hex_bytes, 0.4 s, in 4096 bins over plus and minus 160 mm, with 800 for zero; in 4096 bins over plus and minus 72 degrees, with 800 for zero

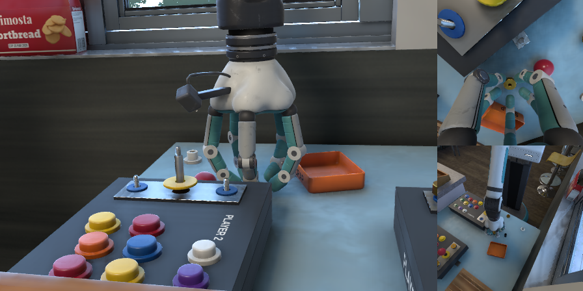R 36 221 600, 0 100 0, 23 0 97, 35, tips 0 -26 147, 25 -8 147, 15 21 147, -15 21 147, -24 -8 147. Base. Camera 1050, -1 28 96, 100 5 0

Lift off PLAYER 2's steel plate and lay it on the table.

8037FD44F800800800C64800800800800800800800800800800800800800800800800800800
